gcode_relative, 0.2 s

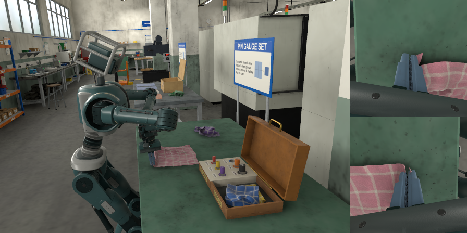R 260 -108 24, 8 1 -100, -100 -2 -8, 2. L 263 126 25, 9 1 -100, 100 0 9, 2. Base. Camera 208 -1462 634, 13 96 -26, 99 -15 -5

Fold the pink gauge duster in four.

T1 G91 G1 X0.4 Y-0.4 Z-0.2 A0.0 B0.0 C0.0 S18.0
T2 G91 G1 X0.4 Y0.5 Z-0.2 A0.0 B0.0 C0.0 S17.6
